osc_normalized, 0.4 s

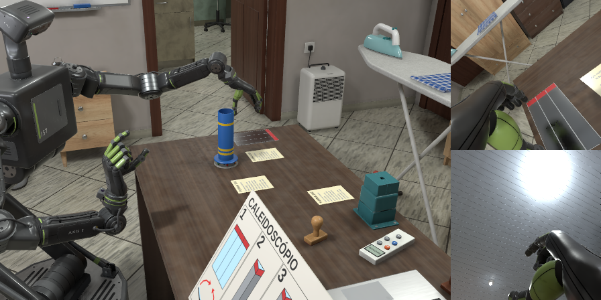R 454 -151 244, 55 58 60, -42 -44 80, 43, tips 15 7 125, 15 86 126, 6 43 74, -10 40 66, -21 39 60. L 611 506 105, 4 -1 -100, -87 -49 -3, 76, tips 15 -1 125, 21 -92 126, 4 -92 125, -12 -93 122, -28 -94 107. Base. Camera 991 -1218 796, -23 87 -44, 97 26 0

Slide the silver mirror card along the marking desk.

[-0.071, -0.060, -0.412, 0.268, 0.601, 0.234, 0.10, 0.000, 0.000, 0.000, 0.000, 0.000, 0.000, 0.000, 0.000, 0.000, 0.000, 0.000, 0.000, 0.000, 0.000, 0.000, 0.088, 0.002, -0.087, 0.014, 0.019, 0.063, -0.58, 0.000, 0.000, 0.000, 0.000, 0.000, 0.000, 0.000, 0.000, 0.000, 0.000, 0.000, 0.000, 0.000, 0.000, 0.000, 0.000, 0.000, 0.000]
